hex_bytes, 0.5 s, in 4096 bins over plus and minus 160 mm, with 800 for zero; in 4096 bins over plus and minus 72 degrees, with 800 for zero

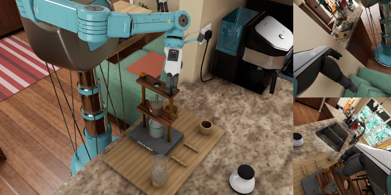R 88 608 746, 0 100 0, -23 0 -97, 17, tips 17 31 124, 22 63 125, 4 63 126. L 81 695 1530, 0 100 0, -26 0 97, 96, tips 15 12 123, 21 -106 124, 4 -106 125. Base. Camera 938, -1 66 75, 100 1 0

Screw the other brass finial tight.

7F47FD7FD7FA7FE38CBBB7FA79680980285B8077FD86580A800800800800800800000800800800800800800800800800800800800
